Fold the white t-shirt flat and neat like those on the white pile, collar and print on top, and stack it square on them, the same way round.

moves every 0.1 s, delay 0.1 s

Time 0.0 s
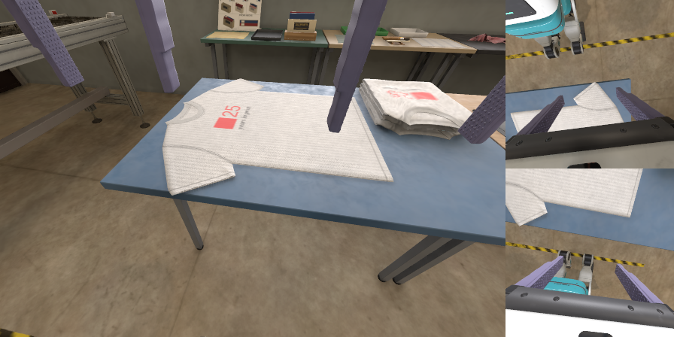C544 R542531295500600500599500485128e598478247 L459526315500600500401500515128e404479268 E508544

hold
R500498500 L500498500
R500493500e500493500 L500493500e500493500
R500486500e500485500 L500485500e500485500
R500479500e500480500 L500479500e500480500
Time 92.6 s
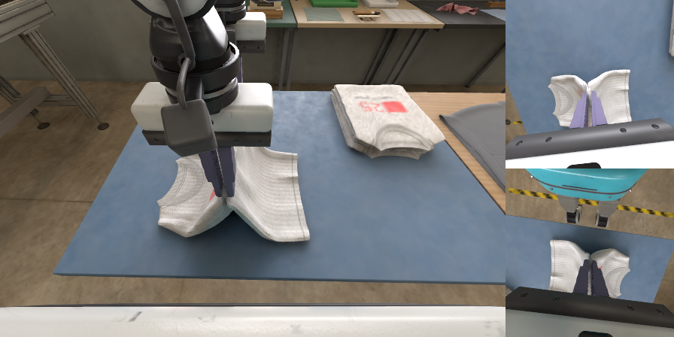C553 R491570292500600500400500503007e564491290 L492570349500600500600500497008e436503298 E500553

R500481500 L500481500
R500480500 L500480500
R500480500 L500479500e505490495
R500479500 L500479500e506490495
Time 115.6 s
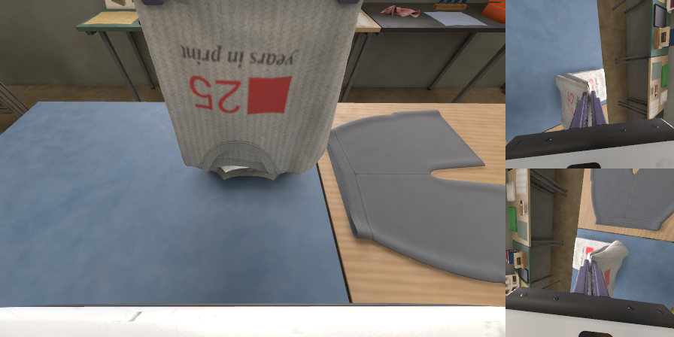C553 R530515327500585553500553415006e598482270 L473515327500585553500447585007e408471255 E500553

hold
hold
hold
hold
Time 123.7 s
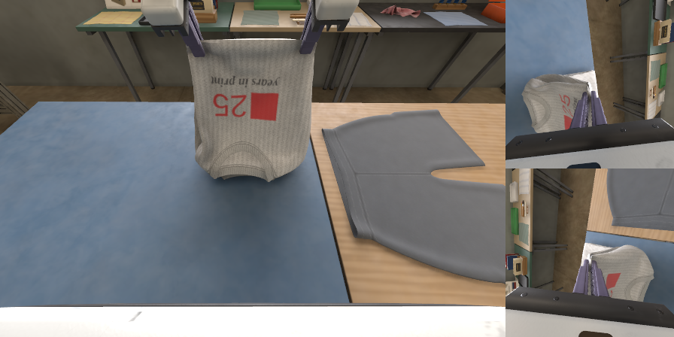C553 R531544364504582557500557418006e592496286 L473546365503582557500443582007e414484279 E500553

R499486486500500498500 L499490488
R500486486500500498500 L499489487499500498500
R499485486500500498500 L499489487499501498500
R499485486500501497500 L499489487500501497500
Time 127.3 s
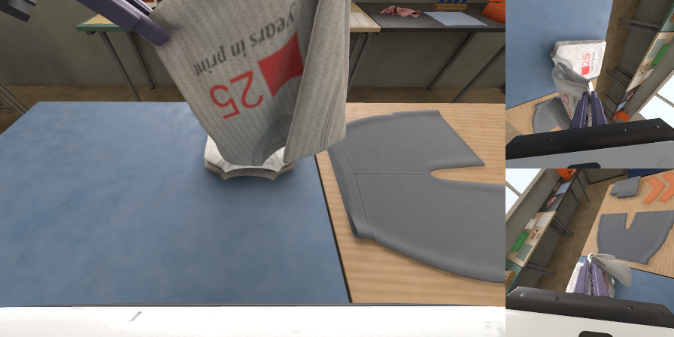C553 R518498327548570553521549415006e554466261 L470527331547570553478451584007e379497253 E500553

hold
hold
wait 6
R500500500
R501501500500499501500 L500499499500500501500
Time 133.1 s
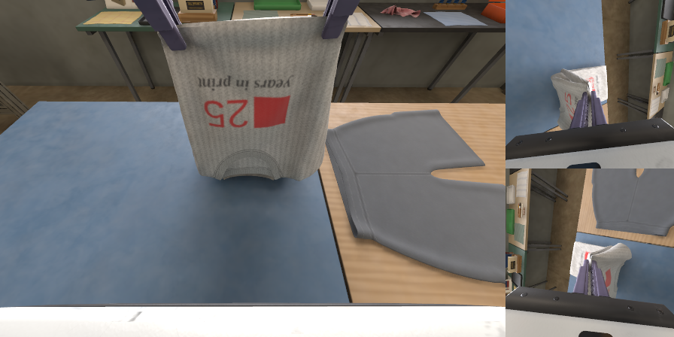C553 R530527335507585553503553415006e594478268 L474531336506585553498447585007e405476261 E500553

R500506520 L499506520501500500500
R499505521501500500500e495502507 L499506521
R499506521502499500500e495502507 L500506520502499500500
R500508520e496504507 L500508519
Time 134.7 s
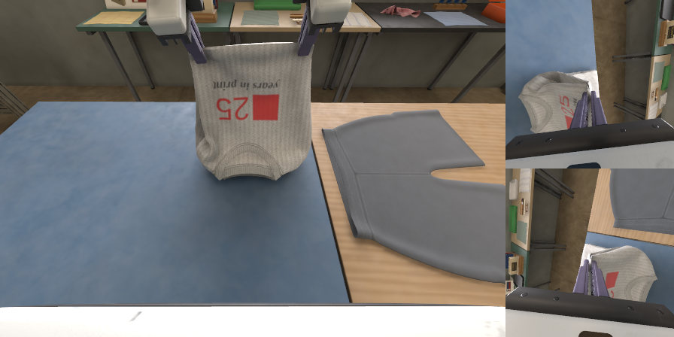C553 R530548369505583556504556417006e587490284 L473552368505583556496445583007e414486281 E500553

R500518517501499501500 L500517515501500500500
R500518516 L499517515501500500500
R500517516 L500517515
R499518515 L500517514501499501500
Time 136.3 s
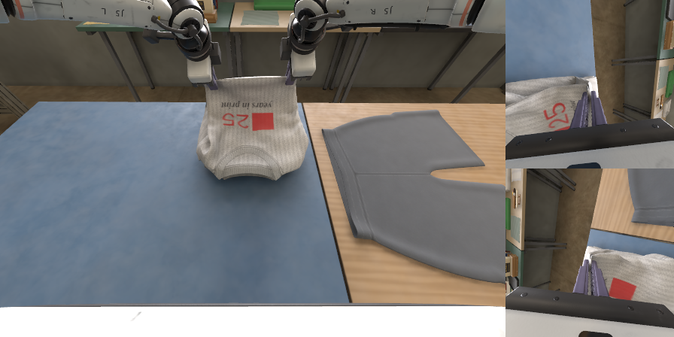C553 R530579393501581558505558419006e578510298 L473581391501581558495442581007e425505297 E500553

R500509506 L500507505
L500502501
L500499500501500500500
L500500500
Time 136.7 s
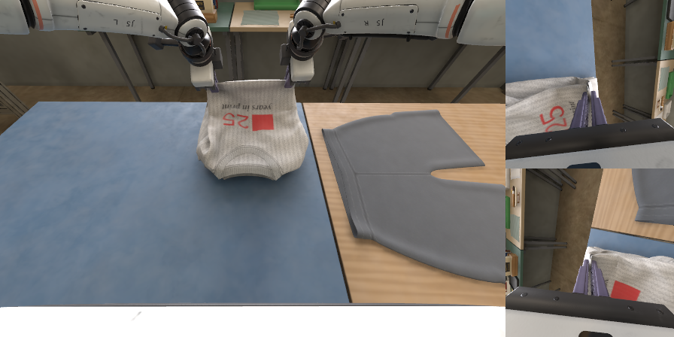C553 R530582395500581559505559419006e577513299 L473584393500581559495442581007e426508298 E500553

hold
hold
hold
R500499501
hold
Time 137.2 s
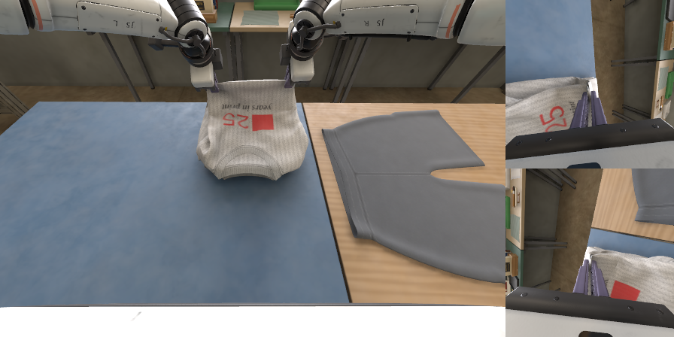C553 R530582395500581559505559419006e577513299 L473584393500581559495441581007e426508298 E500553

R499500500
hold
hold
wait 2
R500506504 L500505504e501508503
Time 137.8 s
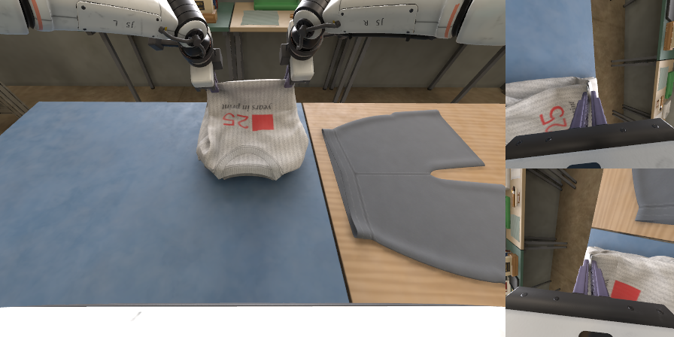C553 R530582396500581559505559419006e577513299 L473584393500581559495441581007e426508298 E500553

R500512508 L500510507500500501500e502516506
R500515510501499501500 L500513509e504516506
R500513510 L500512509501499501500
R501512508501500501500 L500510507
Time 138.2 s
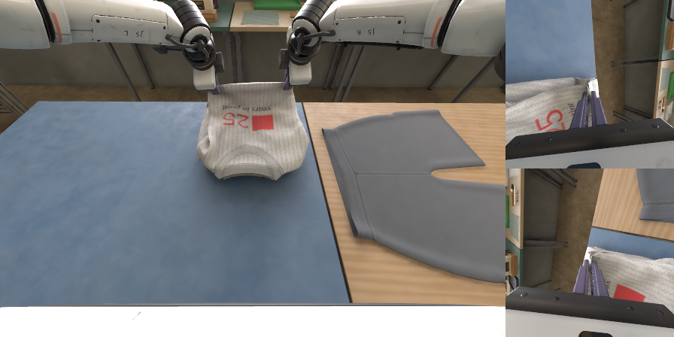C553 R530587399499581559506559420006e575516300 L473588396499581559495441581007e427513300 E500553

R500511507 L500510506501500501500
R500511507500500501500 L499509507501500501500
R500509507 L500509506
R500509506501499501500 L500507505
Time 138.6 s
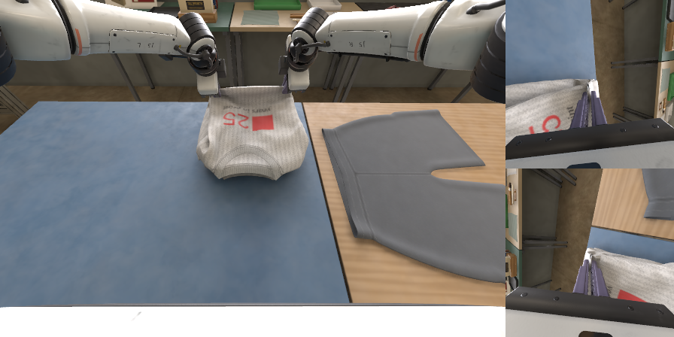C553 R530592402498580559505559420006e573521302 L473592399498580560495440580007e430516302 E500553

R499508505 L500506505501500501500
R500507504 L500506504
R500505504500500501500 L500505503
R500503502 L499502502
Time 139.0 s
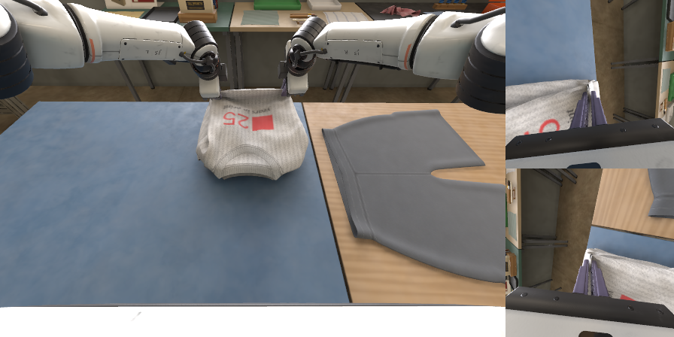C553 R530595404497580560505560420006e572524302 L473595401497580560496440580007e432519302 E500553

hold
L500500500
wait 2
R500497498 L500497498
R500493496500500499500 L500494496
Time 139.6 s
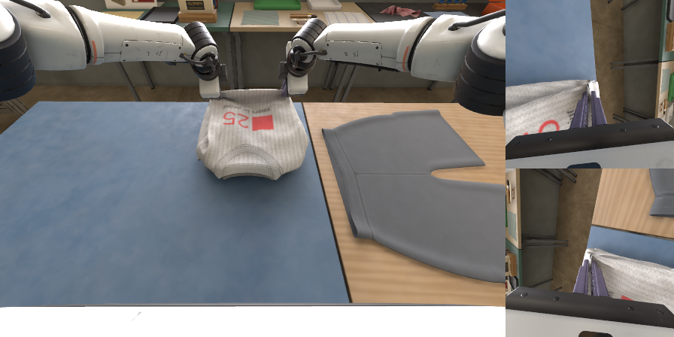C553 R530595404496580560504560420006e572525302 L473596401497580560496440580007e432520303 E500553

R500490494 L500491495500500499500
R500488493500501499500 L500490493499500499500
R501486491499501499500 L500488491499500499500
R501483489 L500486490
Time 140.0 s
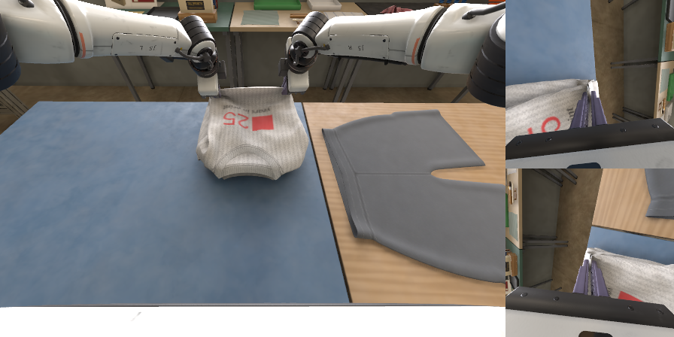C553 R530592402498580560505560420006e574521302 L473592399498580560495440580007e430517302 E500553

R500481487499500499500 L500484489499500499500
R500480486 L501483488499501498500
R500479485499501499500 L500481486
R500478484499501498500e505479492 L500479485
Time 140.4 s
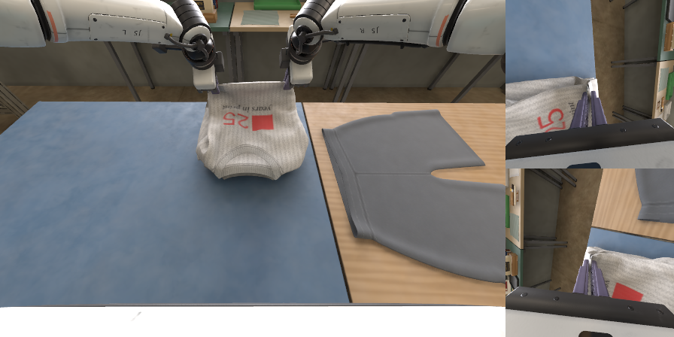C553 R530584397499581559505559419006e577515299 L473586394500581559495441581007e426511299 E500553

R500476483 L500478484499501499500
R501475482499501499500 L501477483
R501475481 L500476482
R500473480 L501475481499501499500
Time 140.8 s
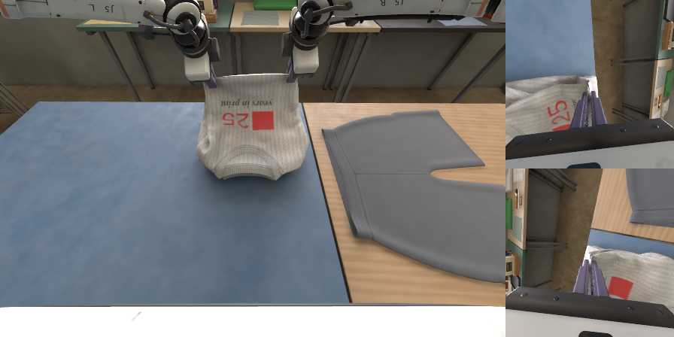C553 R530574389502581558505558419006e580506296 L473576387501581559495442581007e421505295 E500553

R501472479499501499500 L501474481
R500473478 L501474480
R501473477499501499500 L501474479499501500500e492482486
R501473476 L501474477499501499500
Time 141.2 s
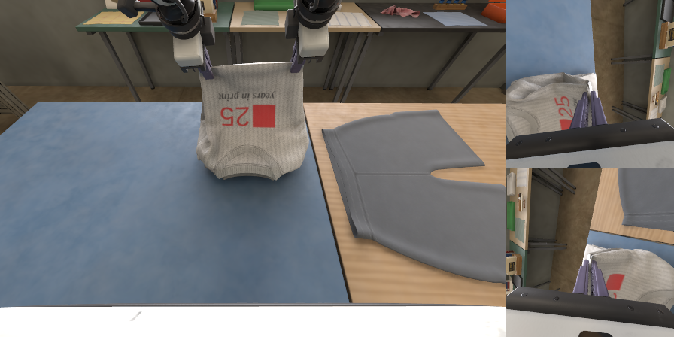C553 R530562380503582558505558418006e584499291 L473565379503581558495442581007e416498290 E500553

R501472475499501499500 L500473476
R501473474 L501474476499501500500
R500474474499501500500 L501475476
R501474474499501500500e505483484 L501475475499500500500
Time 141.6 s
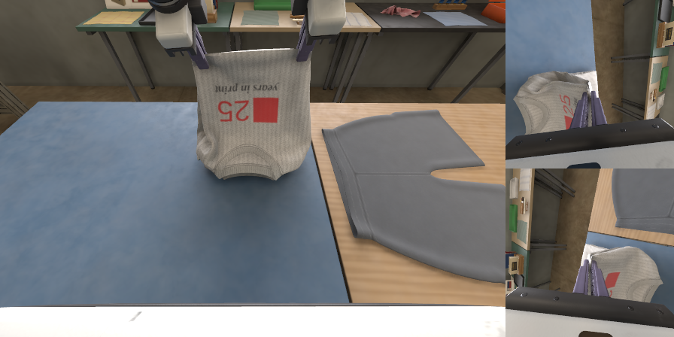C553 R531550369504582557505557418006e587491285 L474553368504582557496443582007e412491284 E500553

R501475473 L501475474499500499500
R501476472499501499500 L501476474499501499500
R501476473 L501477474
R501477474 L502478474499501500500
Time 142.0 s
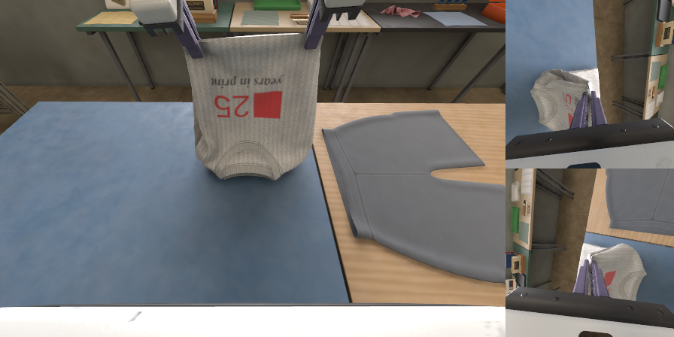C553 R531539357505582556504556417006e590485278 L474543357505582557496444582007e408486277 E500553

R501478473499500500500 L502478475
R502478474 L501479475499500500500
R502480474499501500500 L501481475498500500500e498489485
R501483474 L501483475
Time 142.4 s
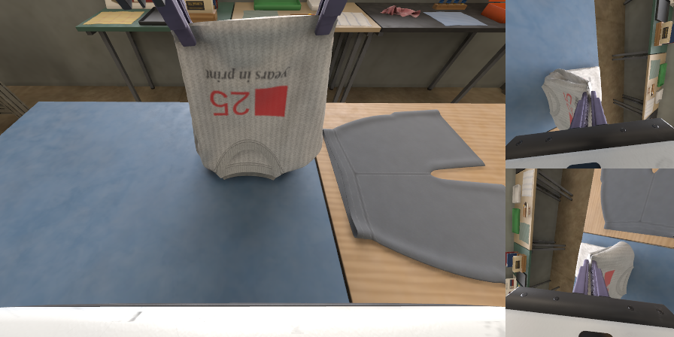C553 R531529346505583556504556417006e593480272 L474533346506583556496444583007e405482271 E500553

R501485476499501499500 L501485476
R501488477 L501488477
R501491477498500500500e503493487 L501490478499501500500
R501492478 L501492479
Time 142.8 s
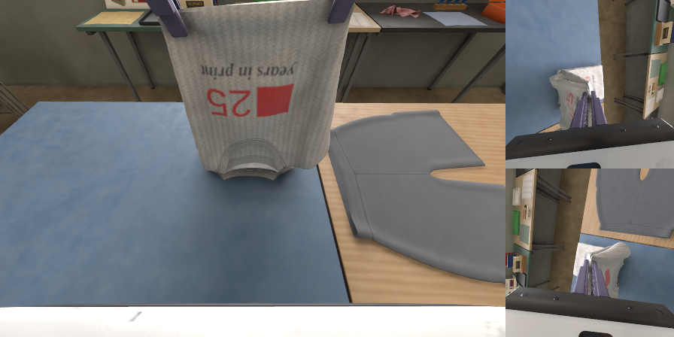C553 R532522335507583555503555416006e595477266 L475526335506583555497445584007e404479265 E500553

R501493480 L502494480499500500500
R501494482 L501495481499500500500
R501496483499501500500 L501496484
R501497485 L501496486499500500500
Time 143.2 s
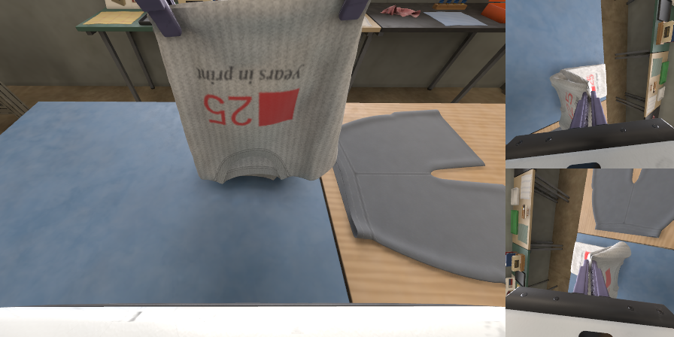C553 R532519326506584554503554416006e596475262 L475523326507584554497446584007e402477262 E500553

R501498489499500500500 L501497488
R501499491 L500498491
R500499495
L500500499
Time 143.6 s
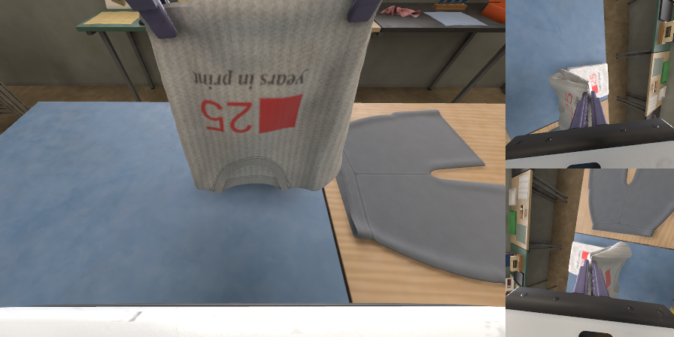C553 R533518320507585553503553415006e598475260 L476522321507584553497447585007e401477259 E500553

hold
hold
hold
hold
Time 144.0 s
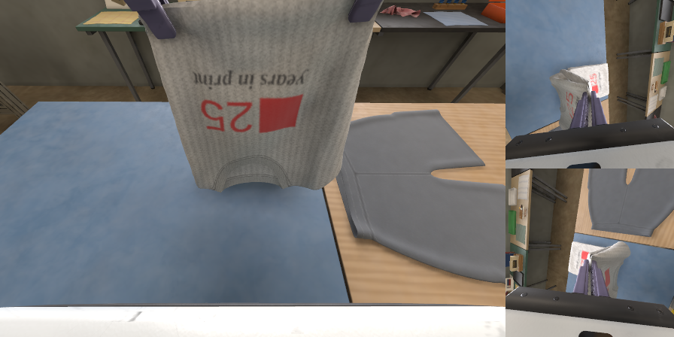C553 R532518320507585553502553415006e598475259 L476522321507584553497447585007e401477259 E500553

R500503499 L500503499
R500506498 L500506497
R500509497 L500509497
R500510497 L500510498
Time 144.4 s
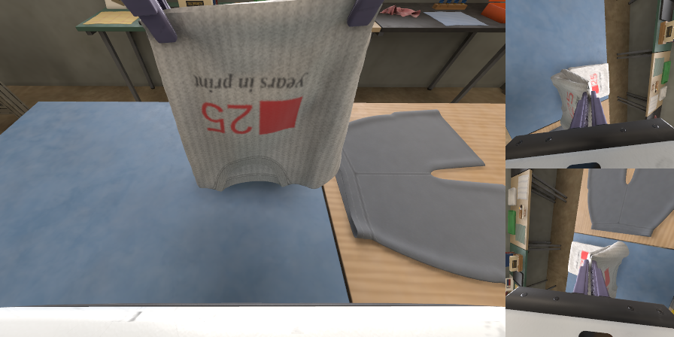C553 R532519320507585553502553415006e598475259 L476524320507584553497447585007e401477259 E500553

R500511498 L500511499
R500512500 L500511500
R500511503 L500511503
R500510507 L499511507
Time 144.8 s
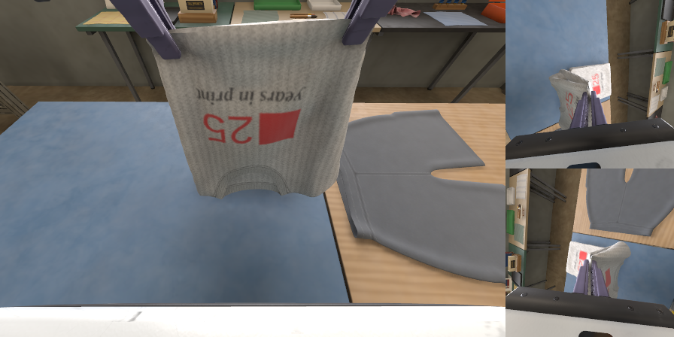C553 R532524319507585553503553415006e599476260 L476528320506584553497447585007e400478260 E500553

R500510514e498501505 L499510513
R500511519501500500500 L500510518
R500510523 L500510522501500500500
R500510524501499500500 L500510524e505503508
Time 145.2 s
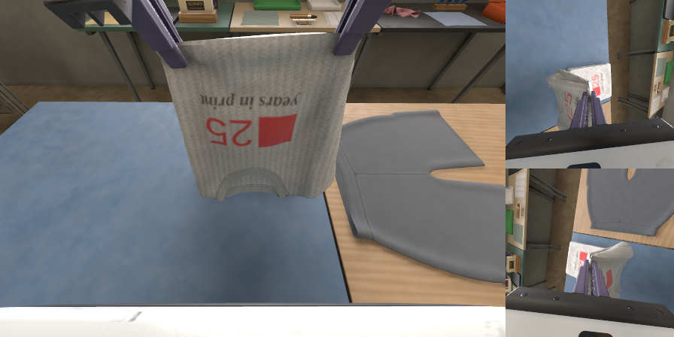C553 R532529325507584553503553415006e598477263 L476533325506584553497447585007e401479263 E500553

R500511523 L500511523501500500500
R499512522501500500500 L500512522
R499513523501500500500 L499513522501500500500
R499514524 L499513523502500500500
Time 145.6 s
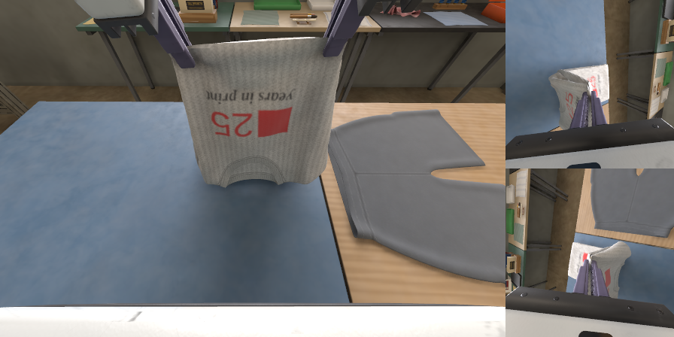C553 R532534335507584554503554416006e597480268 L476538335506584554497446584007e403481268 E500553

R500514524501499500500 L499514523
R500514524e496506510 L500514523501499500500
R499515524e495506510 L499515524
R499516525502500500500e495508512 L499515524
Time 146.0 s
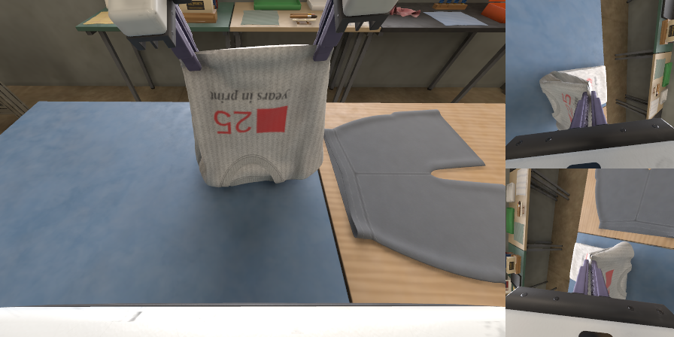C553 R532540345506584554504554416006e595483274 L475544345506583555497445584007e405484273 E500553

R499517525e496509512 L499517523501500500500
R500518524501499501500e495509512 L499517523
R499518523e496511512 L499518523501499500500
R500519523e495512512 L500519523
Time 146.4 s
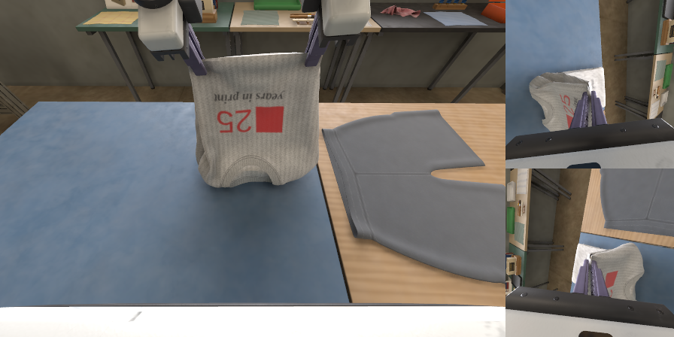C553 R532548356506583556504555417006e592487279 L475552356505583555496445583007e408488279 E500553

R500521523501499500500 L500520522
R499521522 L499520521501500500500
R499521522 L499521521502500501500
R499521522502500501500 L499521521
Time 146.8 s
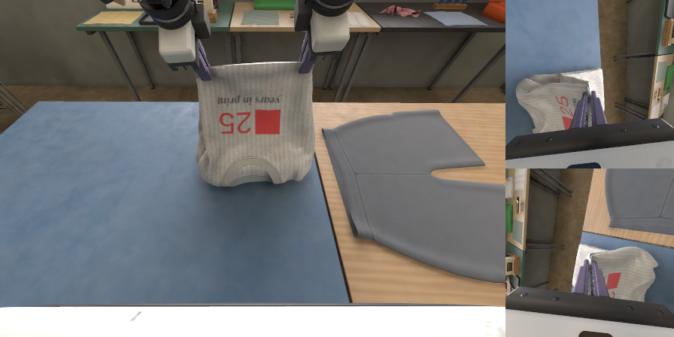C553 R532557366505583556505556417006e589492285 L475560365505583556496444583007e411492285 E500553

R499522522502499501500 L499520520501499500500
R500521521 L499520520501499500500
R500521520 L499520519
R500521520501499501500 L500520518501499500500e511510510
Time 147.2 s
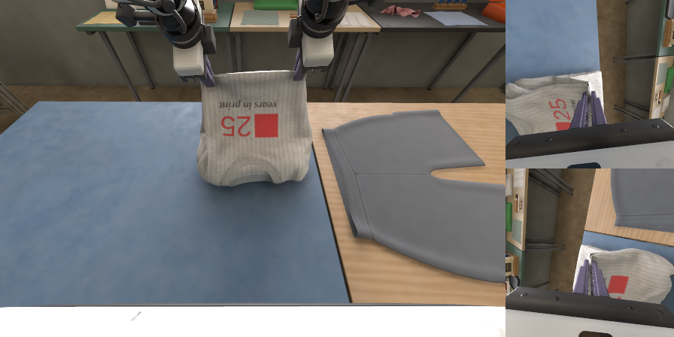C553 R532566376504582557505557418006e586499290 L475569375503582557495443582007e415498290 E500553

R499520520 L499519518
R500520519501499501500 L500518518501499501500
R499520518 L499519517
R499519518501499501500 L500518516501500501500
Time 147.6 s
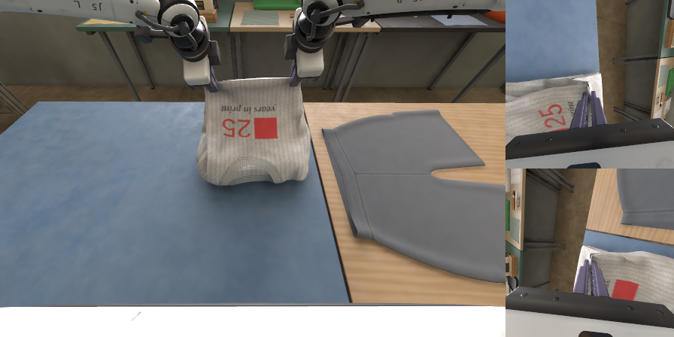C553 R531575384502582557505557418006e583505295 L474578383502582558495443582007e420503295 E500553

R500518517 L499516515501499501500
R500517516502499501500 L499515515
R500516515 L499514515
R500515515 L500513514502500501500
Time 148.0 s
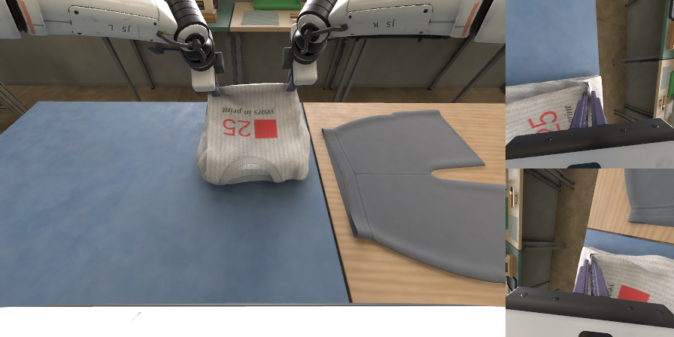C553 R531583392500581558505558419006e580512298 L474586389500582558495442581007e424509298 E500553

R499514514501499501500 L500512513502499501500
R499513513 L500511512501499501500
R499511512501500502500 L499509511501500501500
R499510511 L499508510501500501500
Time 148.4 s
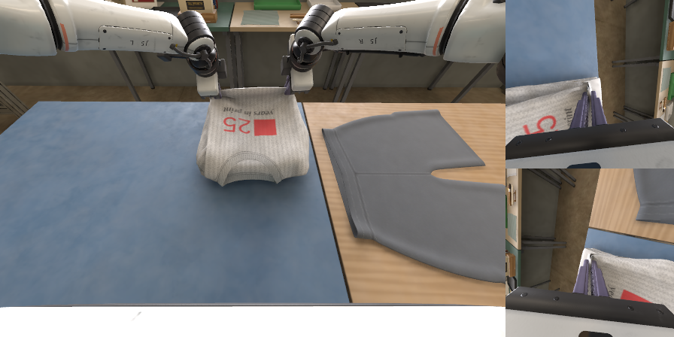C553 R531590398499581559505559419006e577518300 L474591395499581559495441581007e428515301 E500553

R500509510501499501500 L499508509501499501500
R500509508501499501500 L500506508501499501500
R500506507 L500505507501500501500
R500505505 L500504505501500501500
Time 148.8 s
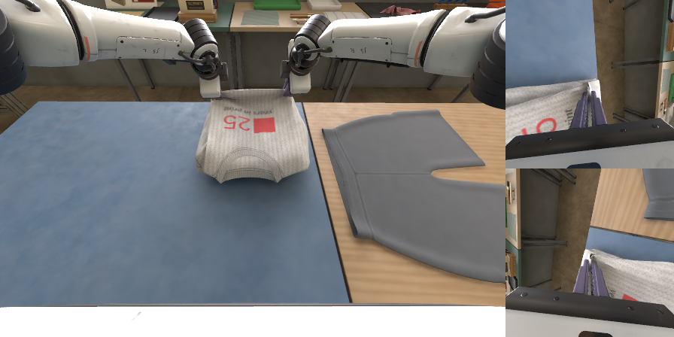C553 R531594402497580560505560420006e575523302 L474595399497580560495440580007e431519302 E500553

R499502503501500500500
hold
hold
R501500500
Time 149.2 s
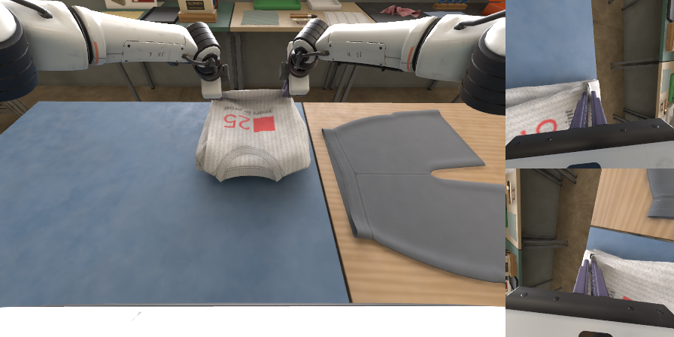C553 R531595404497580560505560420006e573524302 L474596400496580560496440580007e433520303 E500553

L500500501
hold
hold
hold
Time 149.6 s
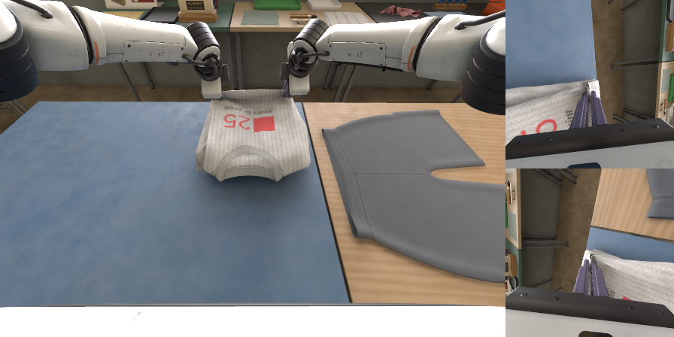C553 R531595404497580560505560420006e574524302 L474596400496580560496440580007e433520303 E500553

hold
R500500500500500500528 L500500500500500500527
hold
hold
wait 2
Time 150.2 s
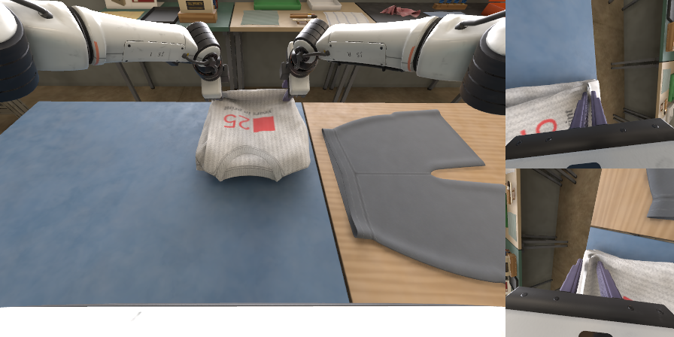C553 R531595404497580560505560420034e574524302 L474596400496580560496440580013e433520303 E500553

hold
hold
R500495499 L500495499
R500487497 L500487497
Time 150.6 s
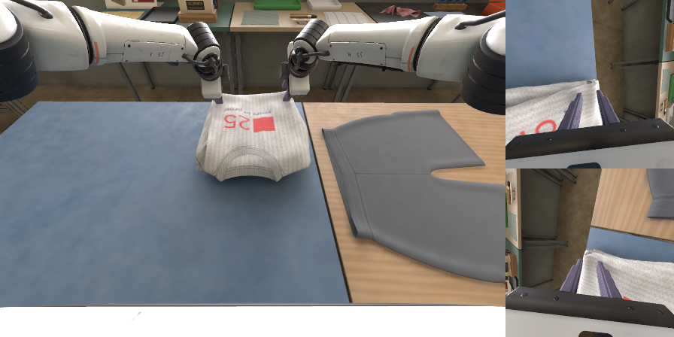C553 R531595404497580560505560420034e574524302 L474595400496580560496440580034e433520303 E500553

R500480495 L500480495
R500478493500500500504e505483496 L500478493500500500504
R500478492e506482495 L500478492
R500478490500500500506e508482494 L500478490500500500505
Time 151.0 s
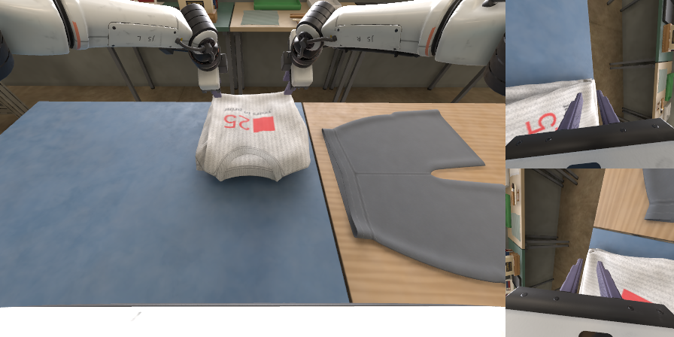C553 R531587401497580560505560420034e576519301 L474587398496580560496440580034e431515301 E500553

R500480489501501501500 L500479489501501500500
R500482489 L500483489
R500488492500501500500 L500489492501501500500
R500495497 L500495497
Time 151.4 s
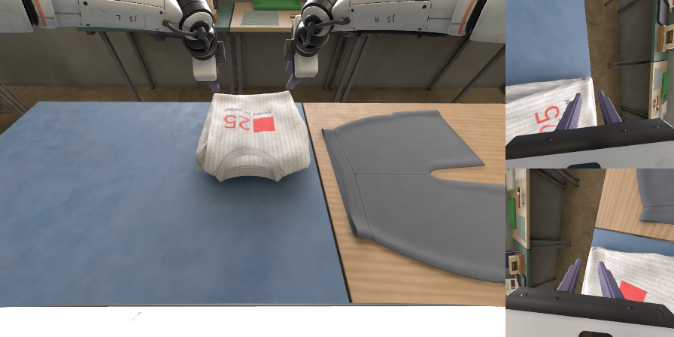C553 R531579397497579561503561421040e580512298 L474579394497579561496438579039e427509299 E500553

hold
hold
hold
hold
R499497496501500500503 L499497496500504503504
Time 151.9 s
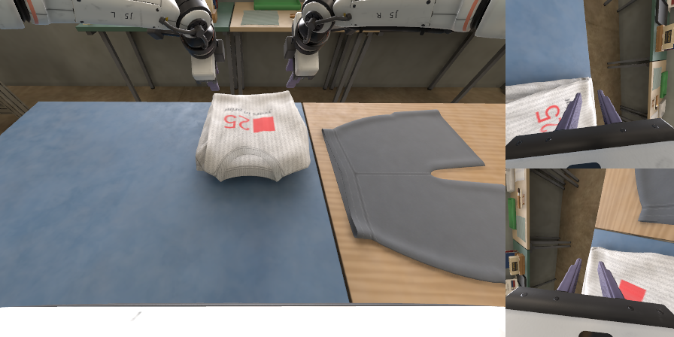C553 R531578396497579561503561421040e580511298 L474578393497579562497438579039e426508298 E500553

R499494492501501500506 L498494493500509507507e497491496
R500492490 L497492492500511508500e495489494
R500492490500501500510 L498493491500511508510
R500493490 L497494491500511508500
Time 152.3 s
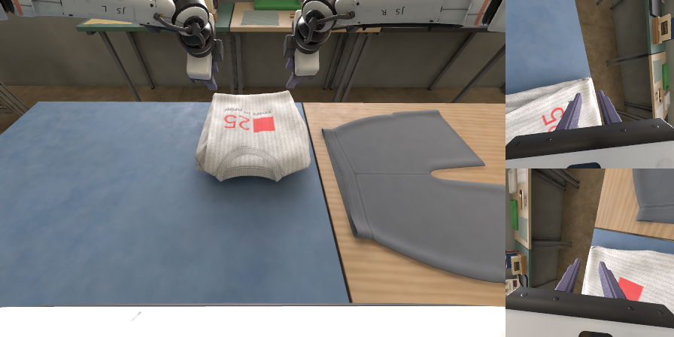C553 R531576394498578562502562422046e581509297 L473576391498578562510438578039e424504296 E500553

R499493490500500500503 L497493491500511508503
R499493489500501500500 L497493491499511509500
R500493489 L498494491500512509503
R500494489501501500500 L499494491500512509500
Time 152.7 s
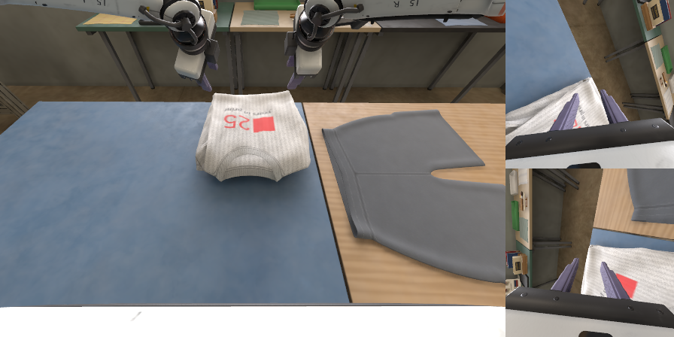C553 R530573389498578562502562422053e584506295 L472573387498578562531441575052e421501294 E500553

R499495488501500500505 L498494490500512509500
R500495488 L498494490500512510500
R500495488500501500500 L498496490500513510504
R500496487501501500500 L498497490500513510500
